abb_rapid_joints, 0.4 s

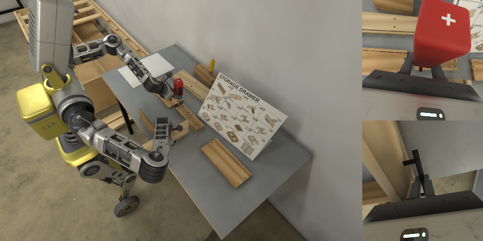R joints 91 69 -121 123 73 -65 58, 327 -286 56, 0 0 -100, -1 -100 0, 11. L joints 91 -1 -111 83 -135 65 -84, 547 -88 154, 71 -10 -70, -14 -99 0, 42. Torso joints 447. Base. Camera 91 -765 1001, 34 49 -80, 82 -58 0
T_ROB_R: MoveAbsJ [90.7,68.9,-120.8,122.7,73.1,-65.0,57.9], vmax, fine, tool0;
T_ROB_R: g_MoveTo 10.8;
T_ROB_L: MoveAbsJ [91.5,-1.1,-111.2,82.9,-135.2,64.9,-84.5], vmax, fine, tool0;
T_ROB_L: g_MoveTo 41.7;
Set_torso [447.1];
Set_base [0.0,0.0,0.0];

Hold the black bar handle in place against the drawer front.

T_ROB_R: MoveAbsJ [90.7,68.8,-120.7,122.7,73.2,-65.1,57.8], vmax, fine, tool0;
T_ROB_R: g_MoveTo 0.0;
T_ROB_L: MoveAbsJ [91.2,-1.2,-111.1,82.2,-134.4,64.5,-85.1], vmax, fine, tool0;
T_ROB_L: g_MoveTo 1.2;
Set_base [-0.1,0.0,0.0];
